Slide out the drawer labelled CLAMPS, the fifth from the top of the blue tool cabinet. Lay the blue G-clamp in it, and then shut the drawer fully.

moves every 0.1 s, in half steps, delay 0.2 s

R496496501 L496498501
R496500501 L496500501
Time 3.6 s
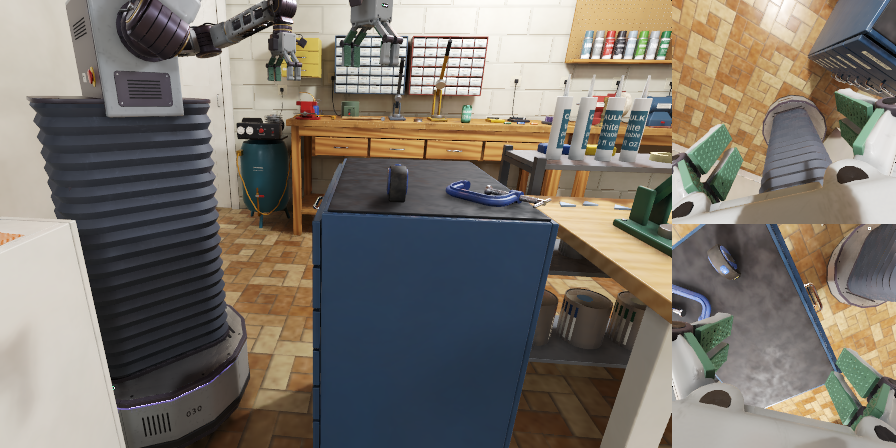C520 R519488484499600499436500577112e432398526 L454493600499600500564500423112e371458652

R496510501e506518501 L496510501e502516498
R496524499e504532501 L498524500e502530498
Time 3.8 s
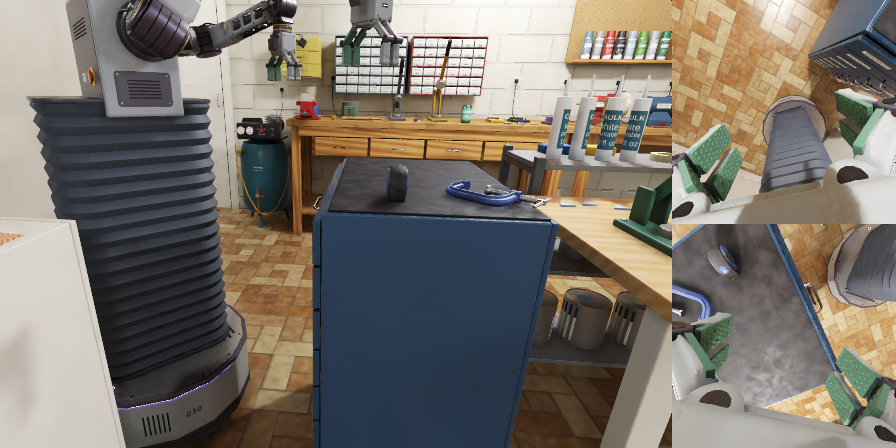C520 R518488484499600499436500577112e432398526 L454494600499600500564501423112e371458652

R496536499e506544501 L498538500e502542498
R498544500e507546503 L498544500e502546500
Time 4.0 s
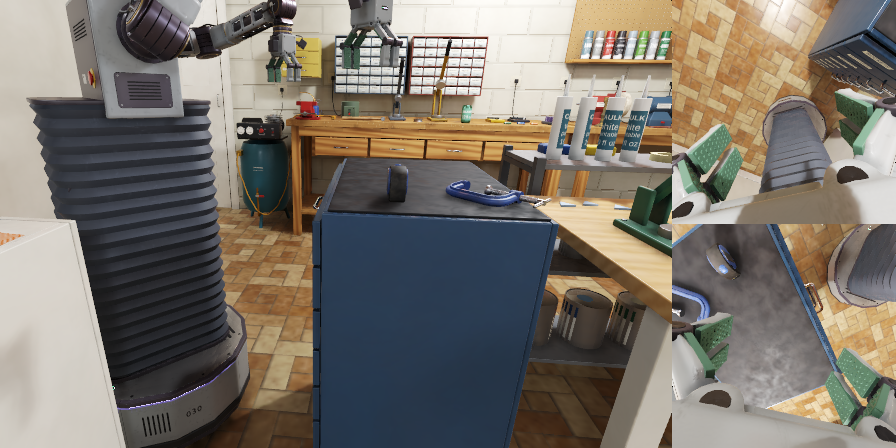C520 R518490484499600499436500577112e432399526 L454496600499600500564501423112e371459652

R498548500e509548502 L496548501e500548500
R496540501e507546503 L496542501e502544500
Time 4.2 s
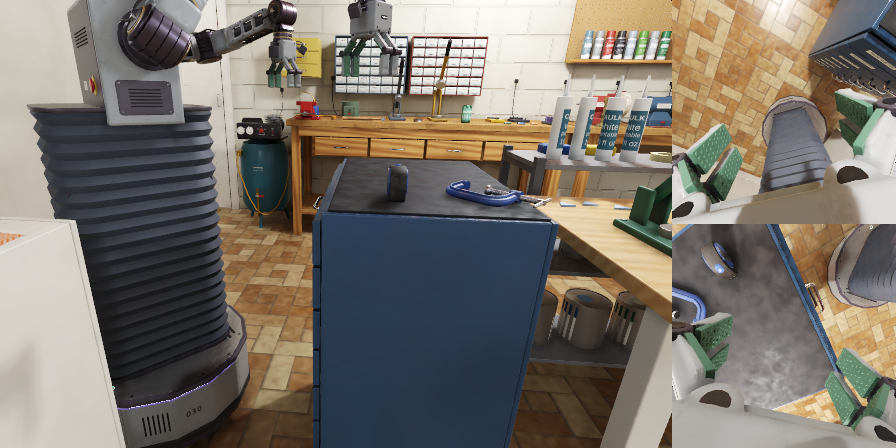C520 R518495484499600499436500577112e432403526 L454501600499600500564501423112e371463652

R496536501e504544501 L496536499e502542500
R496534501e504542501 L496534499e502540498
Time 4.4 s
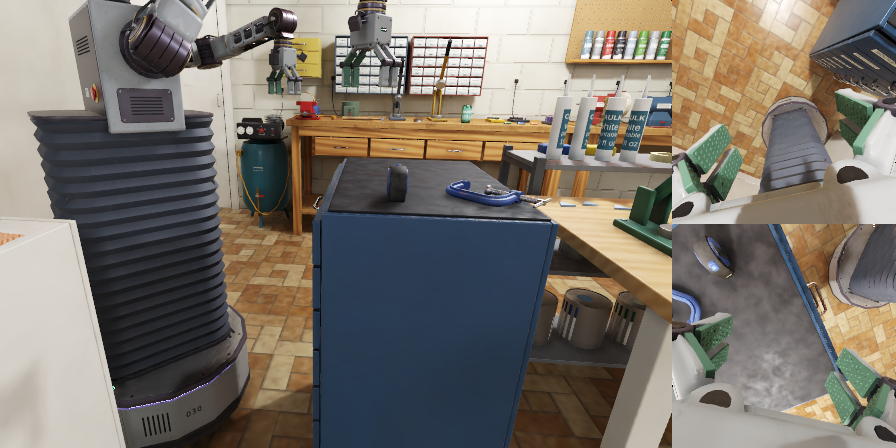C520 R519500484499600499436500577112e433408526 L454506600499600500564501423112e371468653

R496534499e504542501 L496536499e502542498
R498534498e504542501 L496536501e502542498
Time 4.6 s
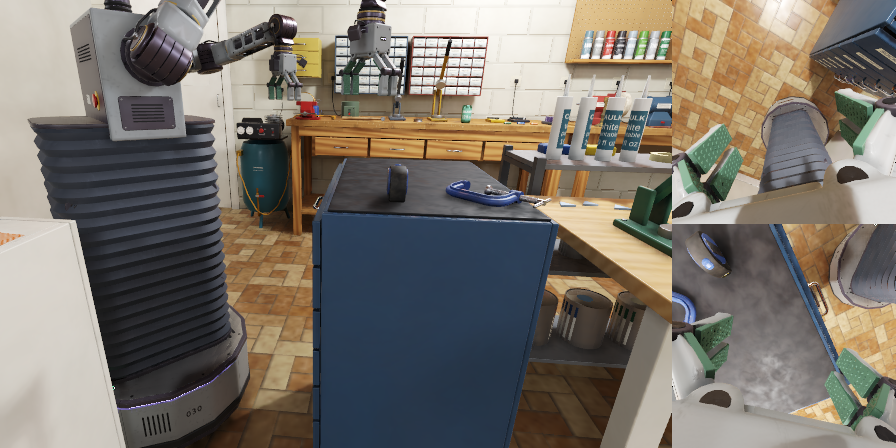C520 R518505485499600499436500577112e433412526 L454510600499600500564501423112e371473653

R498536500e504544501 L498538500e502542500
R498536500e505544503 L498538500e502542498
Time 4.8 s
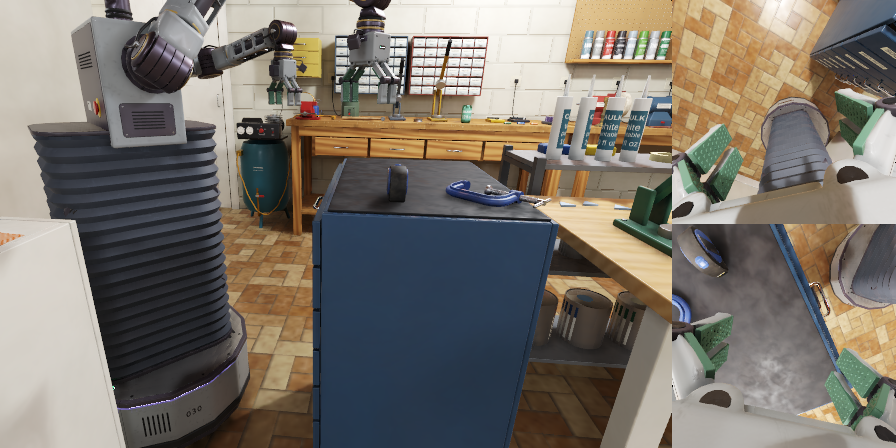C520 R518509484499600499436500577112e433417526 L454515600499600500564501423112e371477653

R496536501e505544503 L496536501e502542498
R496536501e504544501 L496536501e502542500
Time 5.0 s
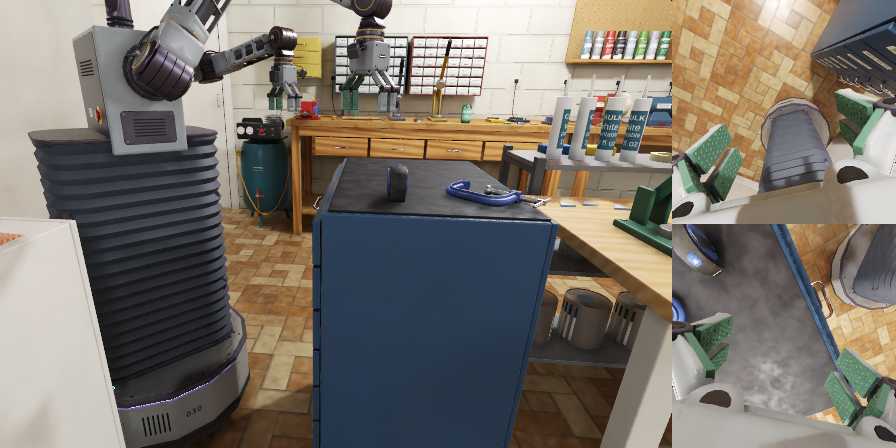C520 R518513484499600499436500577112e433421526 L454519600499600500564501423112e371482653

R496532501e502542500 L496532501e502540498
R498520500e500538500 L498522498e504532497
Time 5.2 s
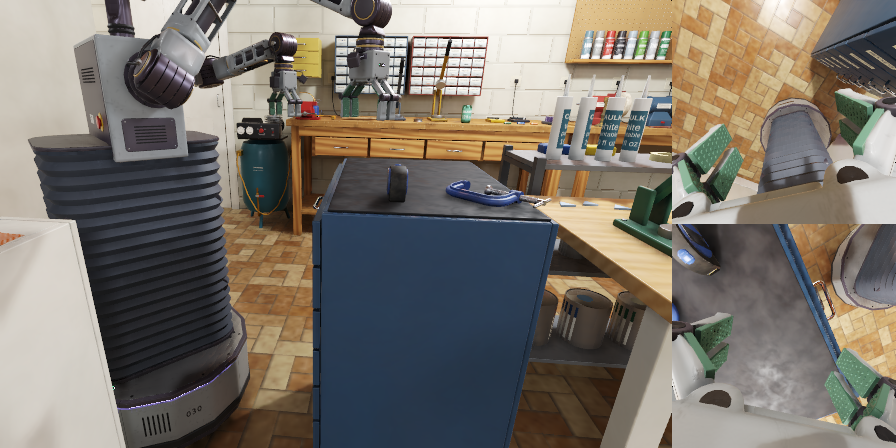C520 R518518484499600499436500577112e433426527 L454524600499600500564501423112e371486653

L498508498e502518498
hold
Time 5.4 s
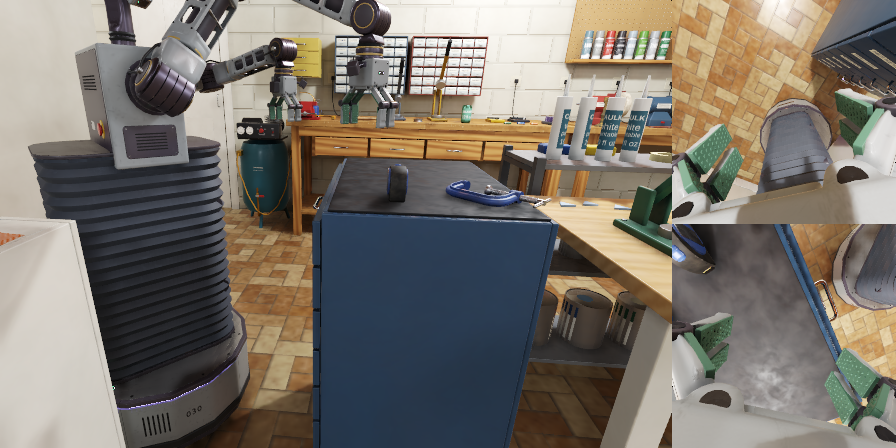C520 R518522485499600499436500577112e433430526 L454528600499600500564501423112e371490653

R496496501
hold
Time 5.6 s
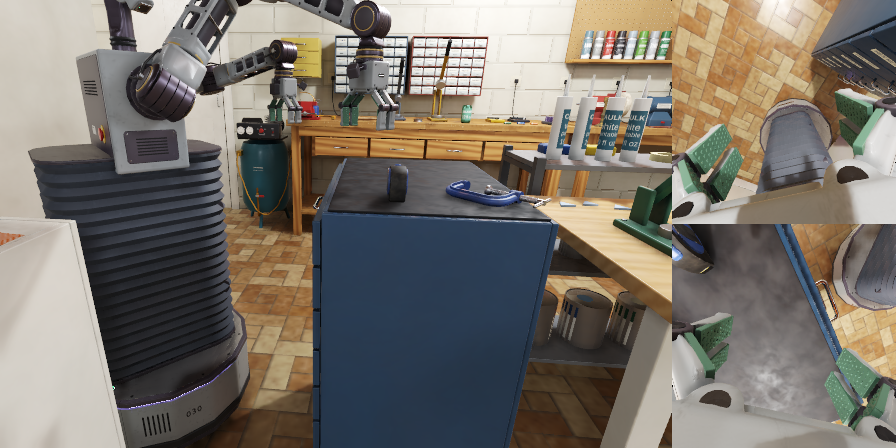C520 R519522484499600499436500577112e432433526 L454528600499600500564501423112e371492652

hold
R479504494508504501460
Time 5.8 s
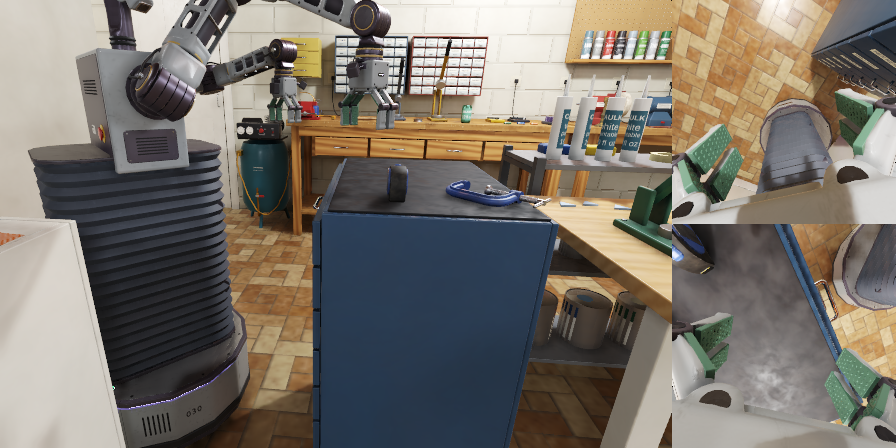C520 R518522484499600499436500577112e432432526 L454528600499600500564501423112e371492652

R457512488517508503460
R438518481523512506460
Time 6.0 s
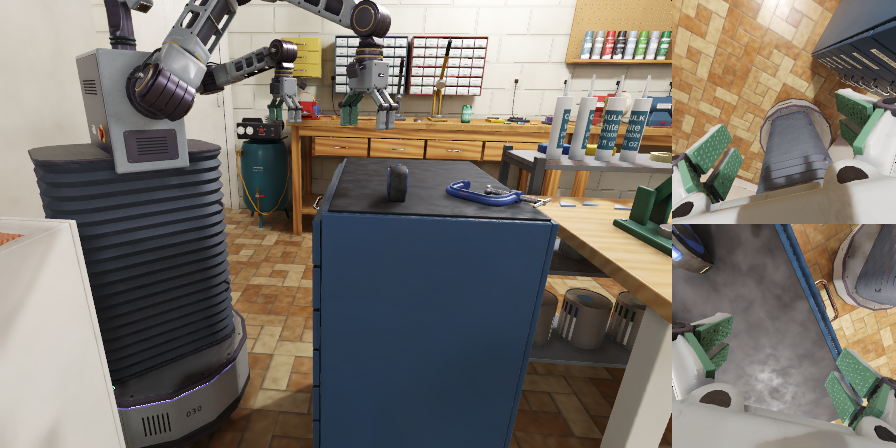C520 R518522485499600500436499577112e432432526 L454528600499600500564501423112e371492652

R427522477528514507460e491472451
R422528476530516507460e498480458
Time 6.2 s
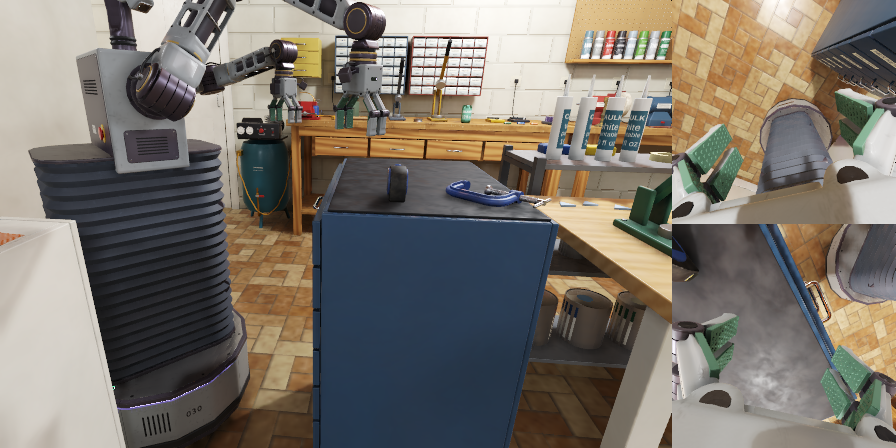C520 R513524483498600508439492579096e431431524 L454528600499600500564501423112e371492652

R421532478530520507474e509492472
R423536480530520509500e521502480
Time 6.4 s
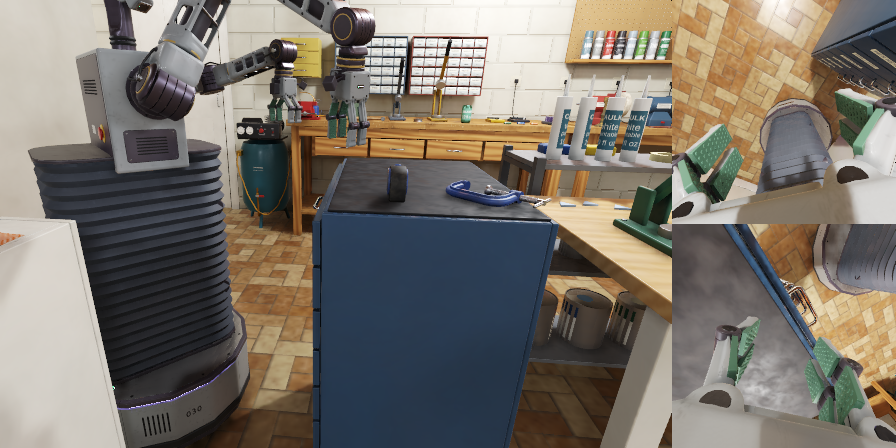C520 R504527480496598519444482581059e429427519 L454528600499600500564501423112e371492652

R425538481530520509500e530506476
R429540481528520509500
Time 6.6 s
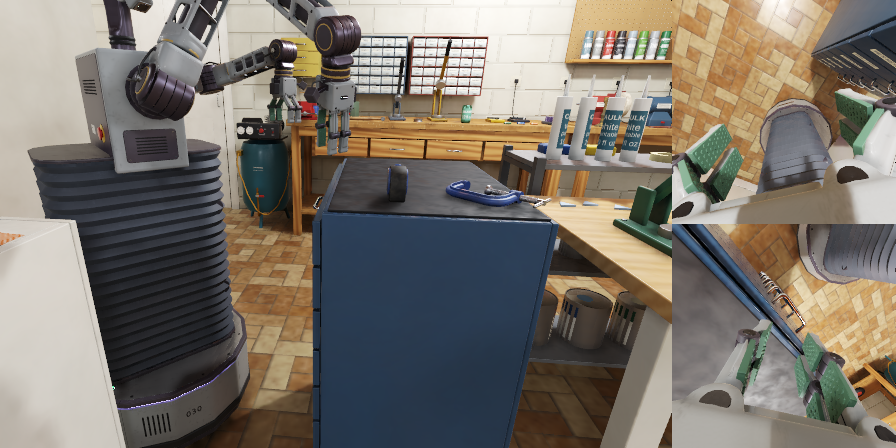C520 R496531478496595531451471582040e429426515 L454528600499600500564501423112e371492652

R429544481527522511500e541506458
R434548482525524512500e554516464
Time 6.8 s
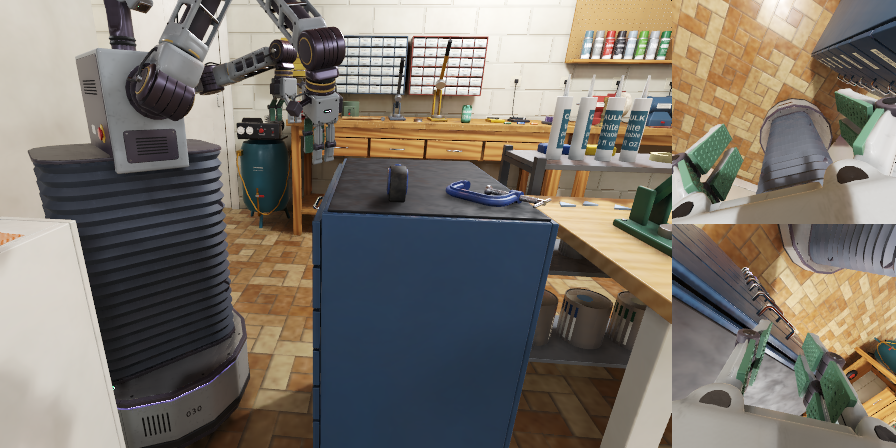C520 R488536476495591542459460582040e432426512 L454528600499600500564501423112e371492652

R438552485525524512500e554518451
R443554488524524510500e550516432
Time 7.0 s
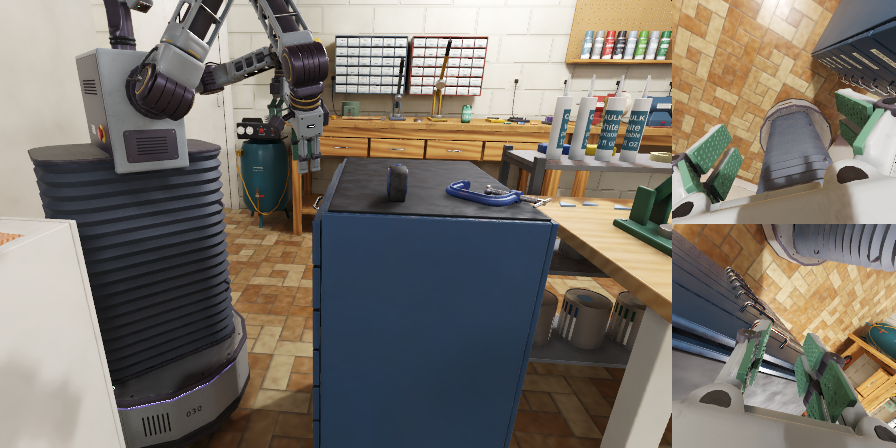C520 R481541473496586551468450581040e436426507 L454528600499600500564501423112e371492652

R447558489522526510500e549520422
R451562491520528510500e549528414
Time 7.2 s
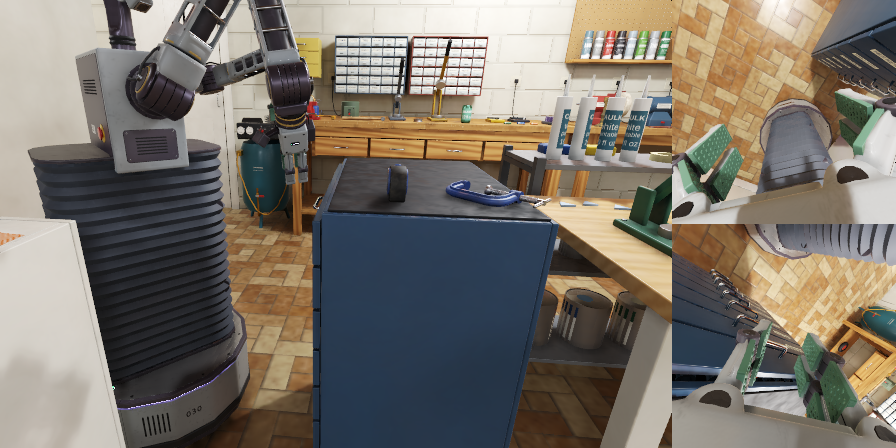C520 R474547472498580560478442578040e442428502 L454528600499600500564501423112e371492652

R456566492520528510500e553540415
R465568496518526511500e570560436
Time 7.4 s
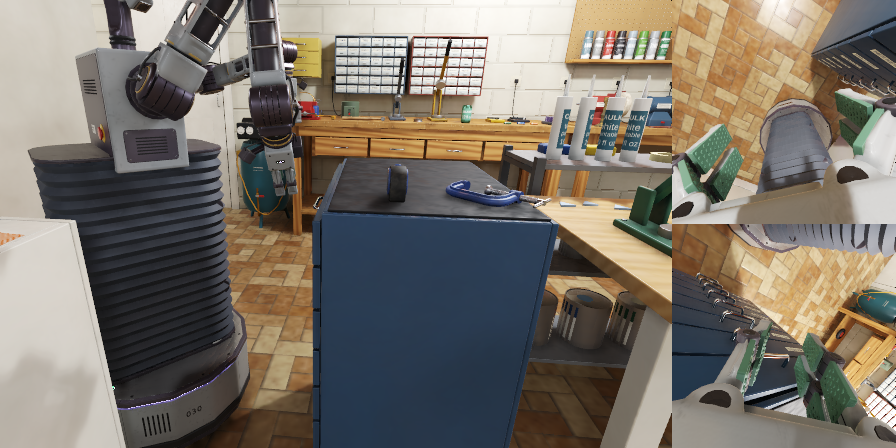C520 R469554471501575566488434574040e447430493 L454528600499600500564501423112e371492652

R469572498516526509500e576576449
R473576499514526508500
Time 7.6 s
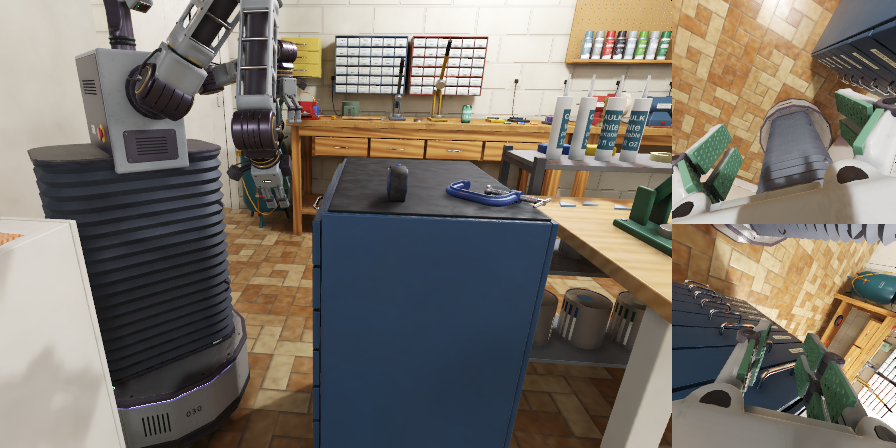C520 R465562470506569572498428570040e453434483 L454528600499600500564501423112e371492652

R476578500512524508500
R476578500509522506500
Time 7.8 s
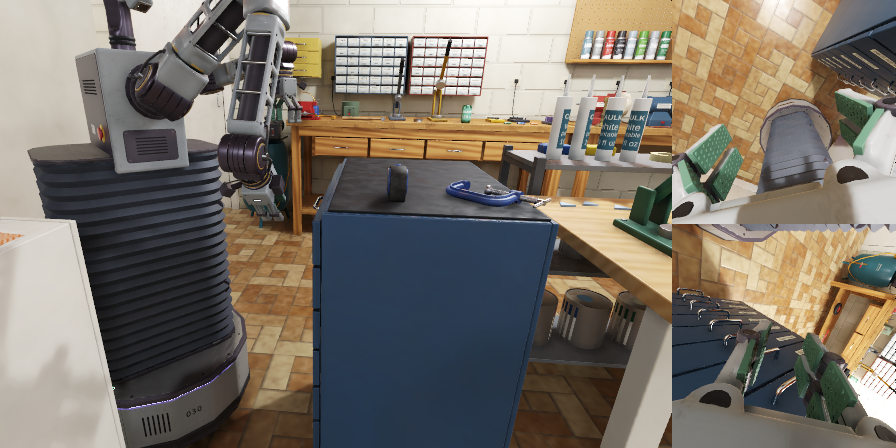C520 R462570470511565575508424565040e461443476 L454528600499600500564501423112e371492652

R480578502509524506500
R484578503509526506500
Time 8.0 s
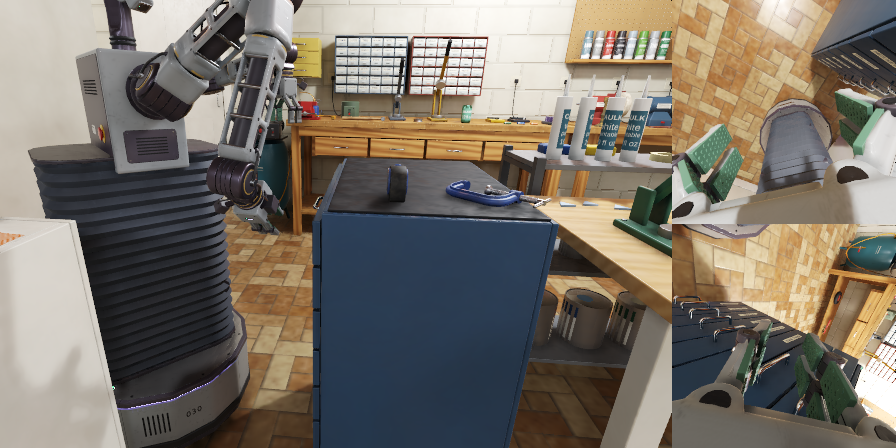C520 R460580470516562577516422560040e466451467 L454528600499600500564501423112e371492652

R489580506509526506500
R489582506509526506500
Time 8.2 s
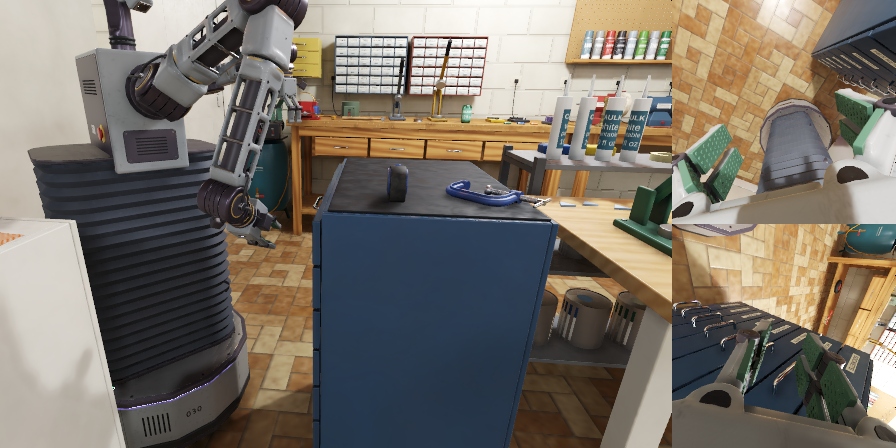C520 R458588470522559578523420555040e468459456 L454528600499600500564501423112e371492652

R493580507509528506500
R500580510509530506500
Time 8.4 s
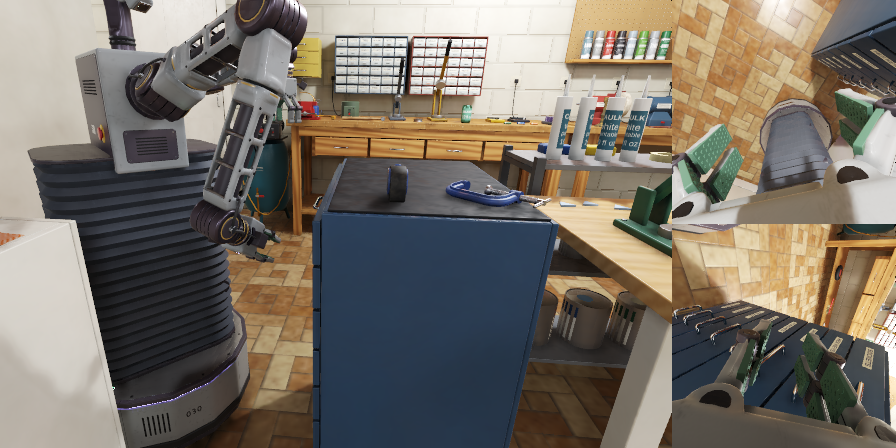C520 R457598471528556578530418548040e468468447 L454528600499600500564501423112e371492652

R504580511509530506500
R509582515507530505500
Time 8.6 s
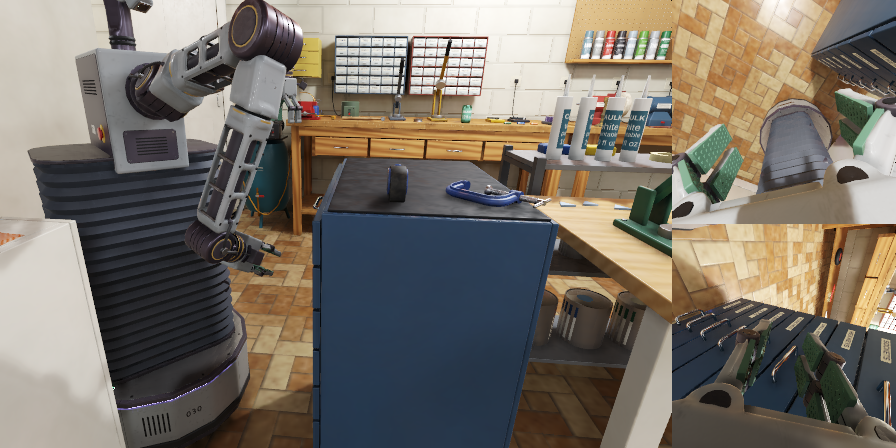C520 R456607472535554577537417541040e467479437 L454528600499600500564501423112e371492652

R513584518507530505500
R520586519507530505500
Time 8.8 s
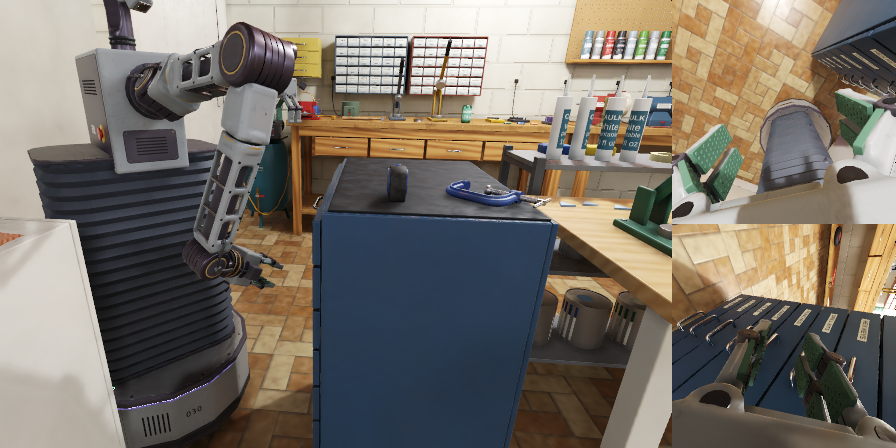C520 R457617473542551574543416533040e464489430 L454528600499600500564501423112e371492652

R524586518507528503500
R526586520505528503500
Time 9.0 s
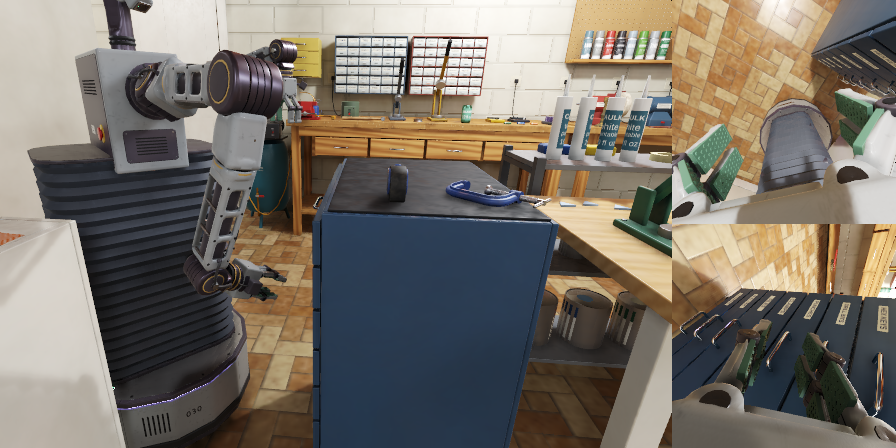C520 R459627475550550571548416525040e460500423 L454528600499600500564500423112e371492652

R533588522505532503500
R537580522507532503500
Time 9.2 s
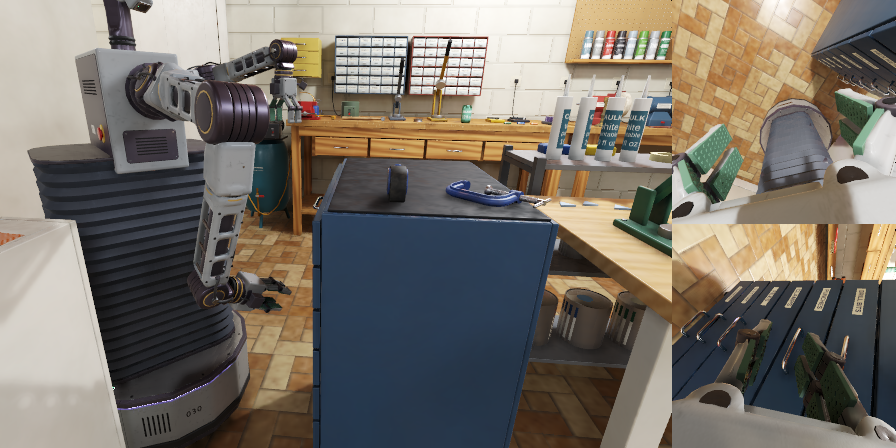C520 R462637477557548567551416517040e454511419 L454528600499600500564501423112e371492652

R537576522507530503500
R534562518504526501500
